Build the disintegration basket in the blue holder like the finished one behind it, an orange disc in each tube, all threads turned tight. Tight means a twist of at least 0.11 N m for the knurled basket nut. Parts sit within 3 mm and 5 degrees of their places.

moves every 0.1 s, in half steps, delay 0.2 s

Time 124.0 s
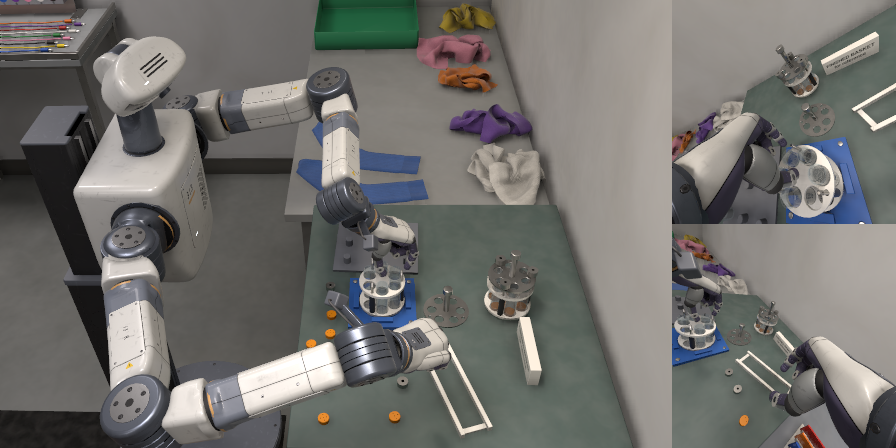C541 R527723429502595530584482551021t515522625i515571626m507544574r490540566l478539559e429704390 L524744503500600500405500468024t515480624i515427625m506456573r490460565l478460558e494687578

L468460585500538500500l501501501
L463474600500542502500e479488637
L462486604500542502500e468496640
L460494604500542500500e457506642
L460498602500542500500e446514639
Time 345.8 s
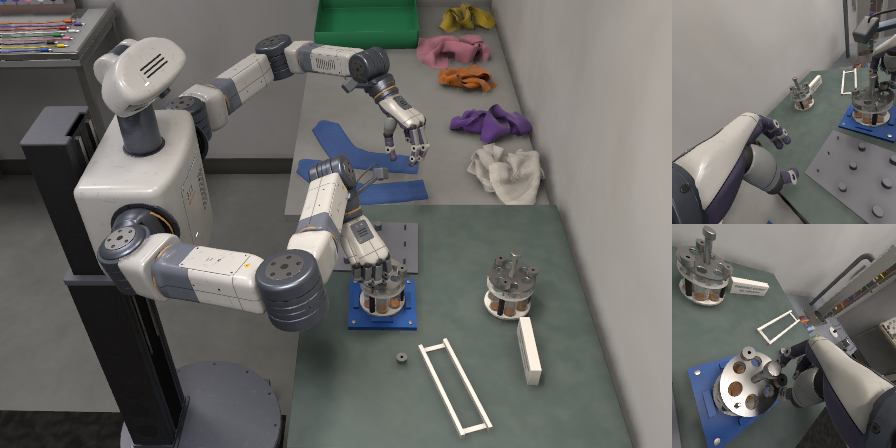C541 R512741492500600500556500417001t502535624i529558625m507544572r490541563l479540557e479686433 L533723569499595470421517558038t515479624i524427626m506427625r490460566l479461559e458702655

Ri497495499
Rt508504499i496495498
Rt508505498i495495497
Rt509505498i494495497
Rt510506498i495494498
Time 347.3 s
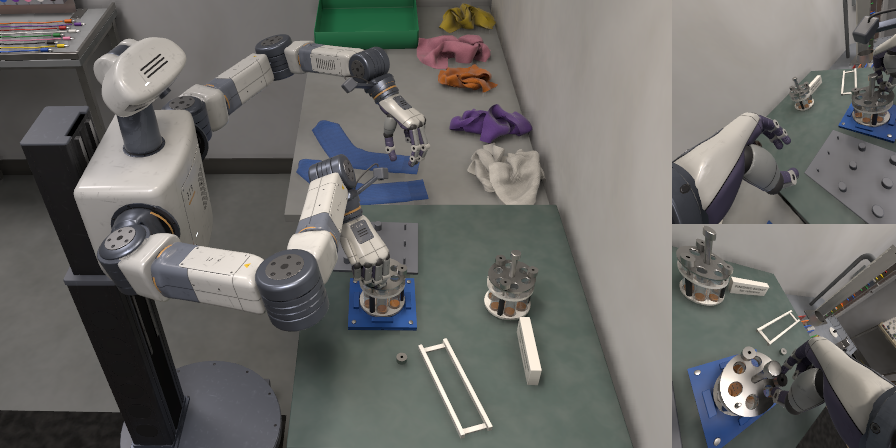C541 R512741492500600500556500417013t514527624i517566625m507544572r490541563l479540557e479686433 L533723569499595470421517558038t515479624i524427626m506427625r490460566l479461559e458702655

Rt495508499i505493499
Rt502508499i498492498
Rt507509499i495491498
Rt508506500
Rt507504500i497495499
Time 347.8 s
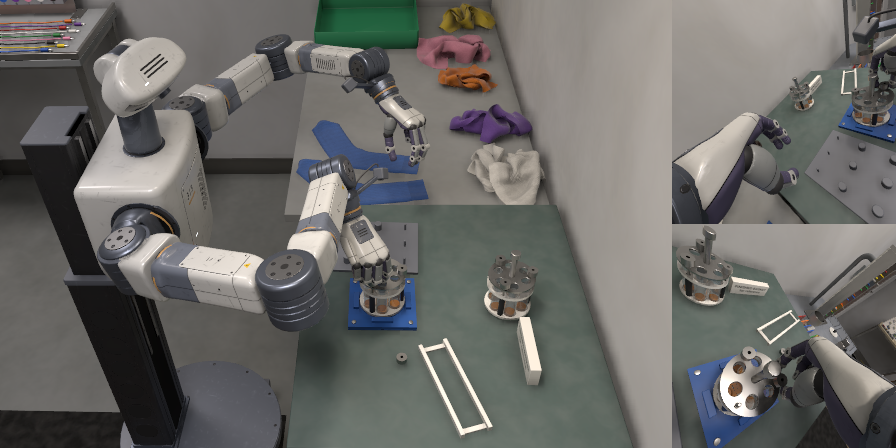C541 R512741492500600500556500417000t503537623i528557624m507544572r490541563l479540557e479686433 L533723569499595470421517558038t515479624i524427626m506427625r490460566l479461559e458702655

Rt507504499i496495498
Rt508504499i496496498
Rt509504499i495496498
Rt510505498i495495498
Rt510506498i494494498
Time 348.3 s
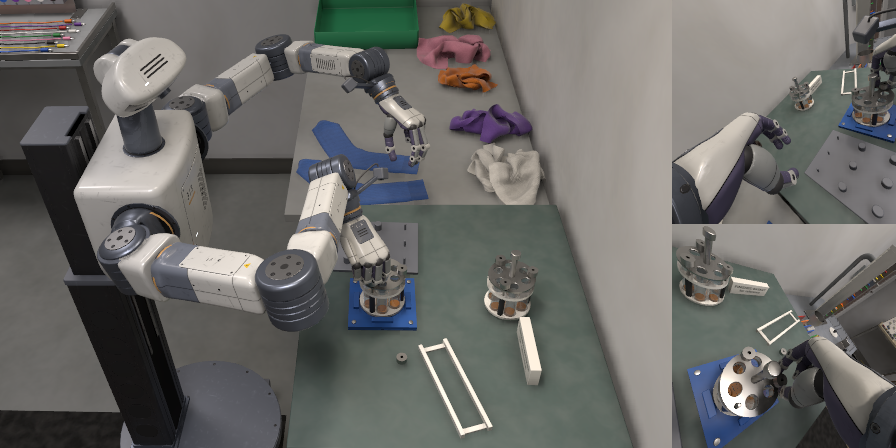C541 R512740492500600500556500417002t506535624i523559625m507544572r490541563l479540557e479686433 L533723569499595470421517558038t515479624i524427626m506427625r490460566l479461559e458702655

Rt509507498i495493498
Rt508508498
Rt504500500i498500500
Rt503497499i499503499
Rt502495499i499504499
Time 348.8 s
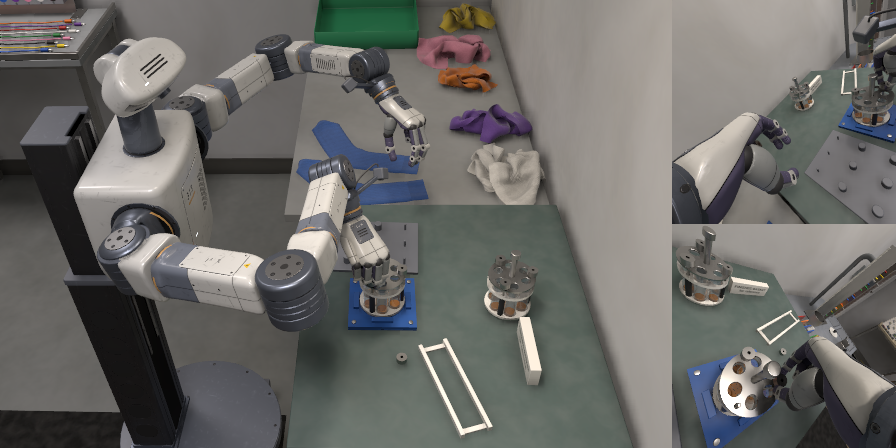C541 R512740492500600500556500417006t514532624i516562626m507544572r490541563l479540557e479686433 L533723569499595470421517558038t515479624i524427626m506427625r490460566l479461559e458702655

Rt499496499i501503499
Rt492498500i506501500
Rt487503500i512497500
Rt486507500i513494500
Rt492508500i508493500
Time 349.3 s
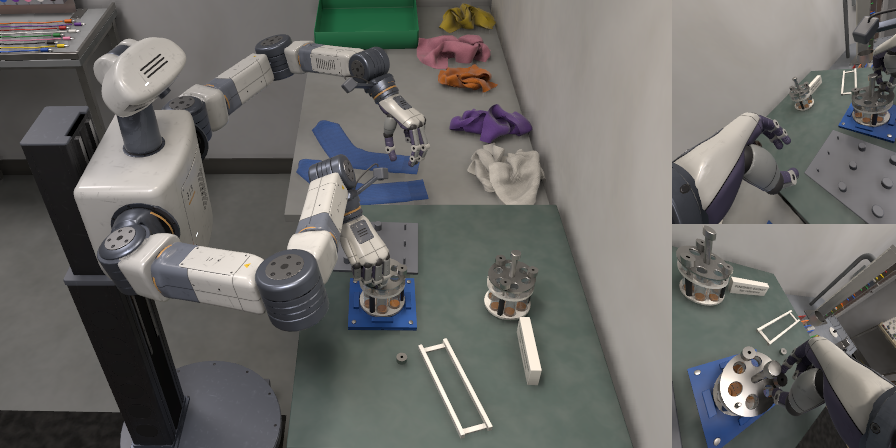C541 R512741492500600500556500417013t511527624i519566625m507544572r490541563l479540557e479686433 L533723569499595470421517558038t515479624i524427626m506427625r490460566l479461559e458702655

Rt499508500i501493500
Rt506509500i496491499
Rt507509499i494491498
Rt507505499i496494498
Rt507504499i496495498
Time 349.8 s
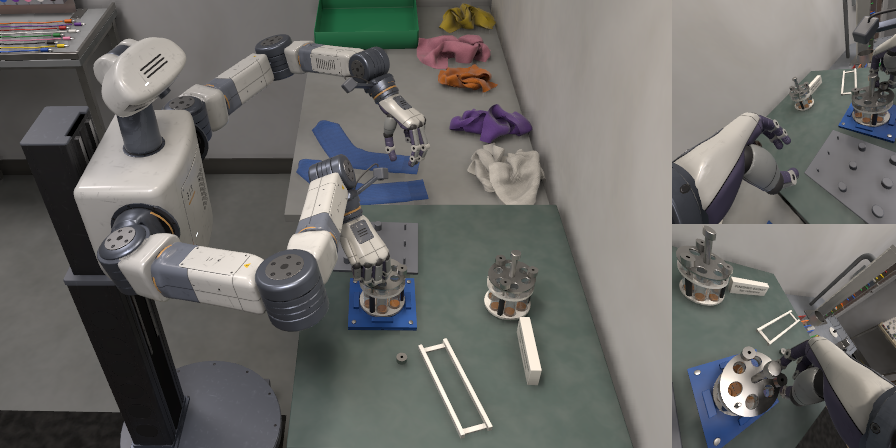C541 R512741492500600500556500417000t503537624i528557626m507544572r490541563l479540557e479686433 L533723569499595470421517558038t515479624i524427626m506427625r490460566l479461559e458702655

Rt508504499i496495498
Rt509504499i495496498
Rt510505498i495495497
Rt510506498i494494497
Rt510507497i495493497
Rt509508498
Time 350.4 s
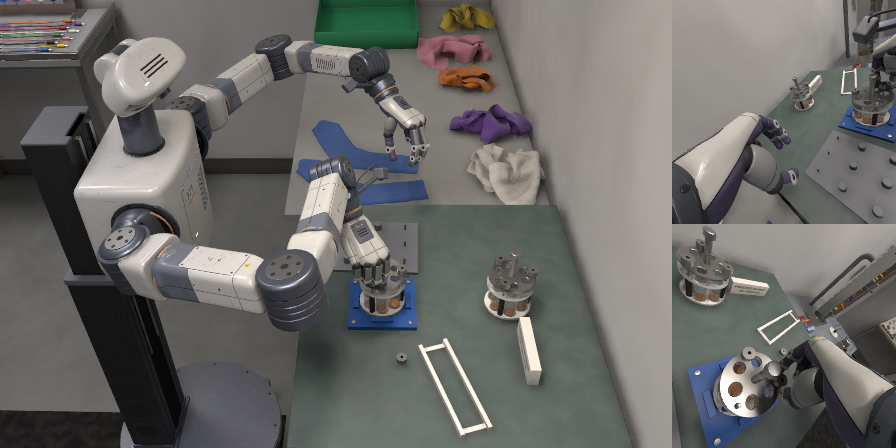C541 R512741492500600500556500417004t507534624i522560626m507544572r490541563l479540557e479686433 L533723569499595470421517558038t515479624i524427626m506427625r490460566l479461559e458702655

Ri499492498
Rt504499500i499501500
Rt503496500i499504500
Rt501495500
Rt495497500i504502500
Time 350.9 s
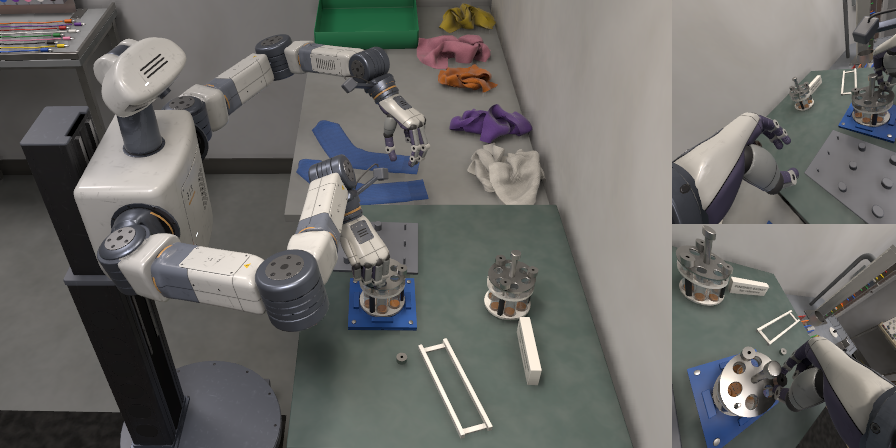C541 R512741492500600500556500417007t515532624i516563626m507544572r490541563l479540557e479686433 L533723569499595470421517558038t515479624i524427626m506427625r490460566l479461559e458702655

Rt489501500i510499500
Rt485505500i513495500
Rt489507500i510493500
Rt496508499i504493499
Rt503509499i497492498
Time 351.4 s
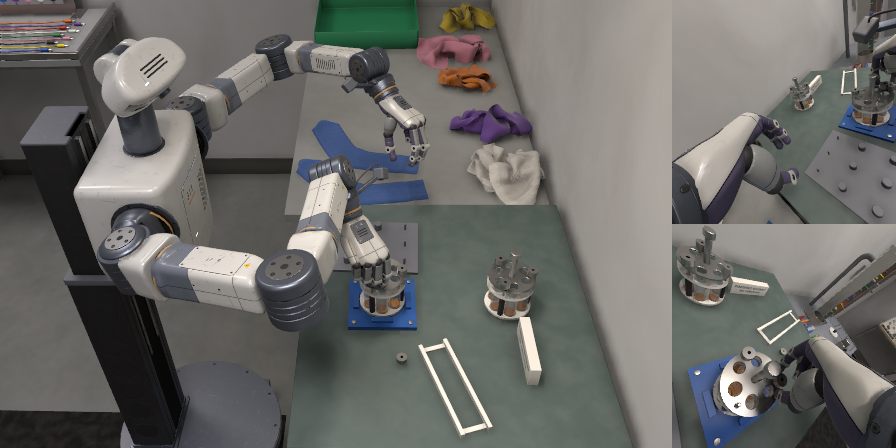C541 R512741492500600500556500417010t506529624i525564626m507544572r490541563l479540557e479686433 L533723569499595470421517558038t515479624i524427626m506427625r490460566l479461559e458702655

Rt507509499i495491498
Rt508505500i496494499
Ri496495498
R500502500t508504499i496495498
Rt508504499i495495498
